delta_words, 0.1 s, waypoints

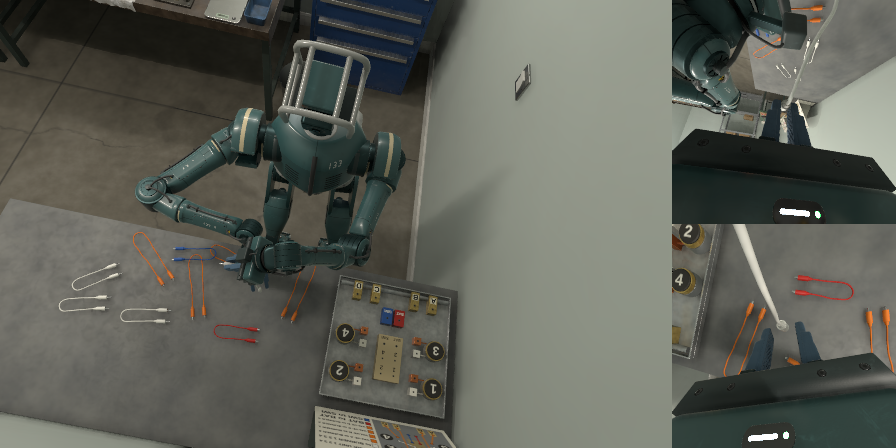R -85 1265 349, 13 86 -50, -97 0 -26, 32. L -147 1035 340, -70 70 12, -16 0 -99, 11. Base. Camera 2203, 11 91 41, 99 -12 0

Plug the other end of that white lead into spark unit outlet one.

R right 2 near 8 ccw 1 open 10 L left 1 up 1 near 1 close 11 B500500500
